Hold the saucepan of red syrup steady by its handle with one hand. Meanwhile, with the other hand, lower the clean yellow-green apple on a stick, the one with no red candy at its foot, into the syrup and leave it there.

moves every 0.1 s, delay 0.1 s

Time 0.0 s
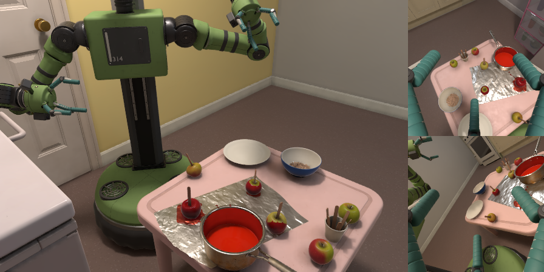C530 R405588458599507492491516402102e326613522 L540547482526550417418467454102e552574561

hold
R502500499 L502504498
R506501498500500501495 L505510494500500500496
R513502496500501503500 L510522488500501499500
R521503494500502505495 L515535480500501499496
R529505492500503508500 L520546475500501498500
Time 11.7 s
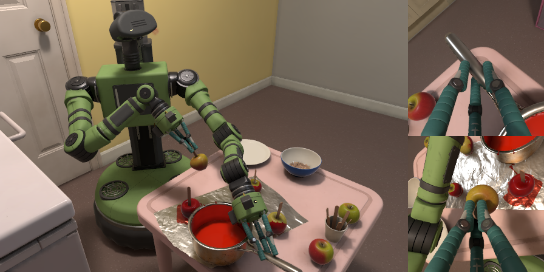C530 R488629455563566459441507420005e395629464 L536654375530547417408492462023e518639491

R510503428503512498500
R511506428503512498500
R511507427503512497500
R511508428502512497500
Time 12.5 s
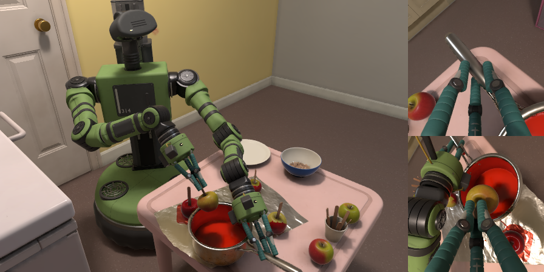C530 R496632411554567449423516439005e405618465 L536654375530547417408492462023e518639491

R502502475e516485506
R501501487e509492504 Le499501500
hold
hold
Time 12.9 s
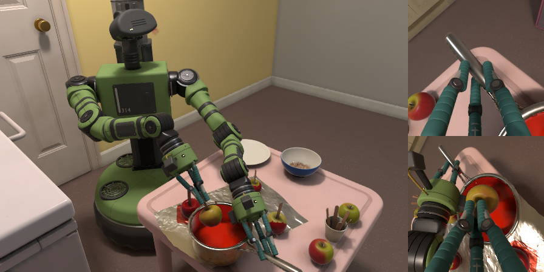C530 R497632400552567447419518444005e410611467 L536654375530547417408492462023e518638491

hold
hold
R501507500
R503515500
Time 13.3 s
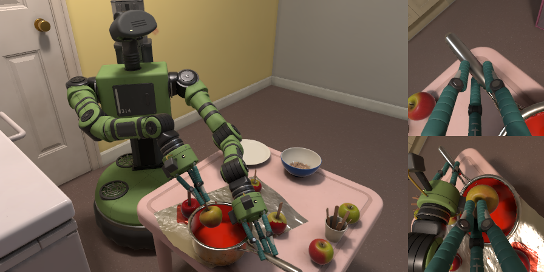C530 R497633400551567446419518444005e411611467 L536654375530547417408492462023e518639491

R506528501
R508539501
R509545501
R509547501
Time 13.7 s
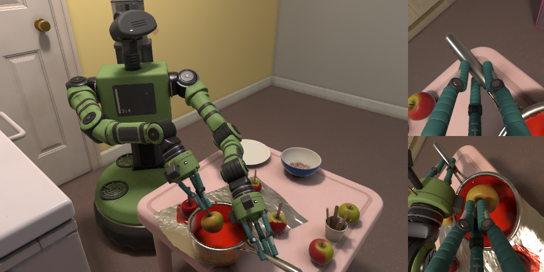C530 R499639400551567446419518444005e412614468 L536654375530547417408492462023e518639491

R506542501
R504536501e505512504
R502529500e503508503
R501523500
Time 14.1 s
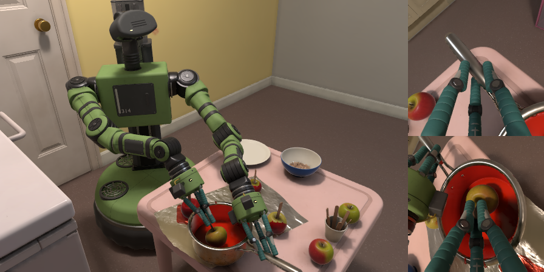C530 R501653400551567446419518444005e414620470 L536654375530547417408492462023e518639491

R500517500
R500511500
R500506500500500501500
hold
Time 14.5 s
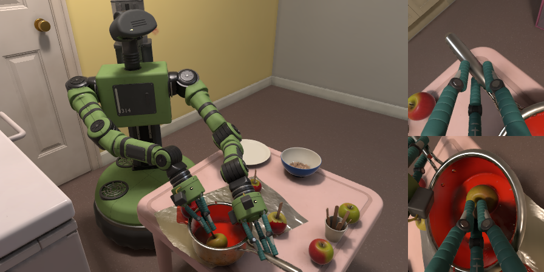C530 R501659400552567446419518444005e414622471 L536654375530547417408492462023e518639491

hold
hold
hold
hold
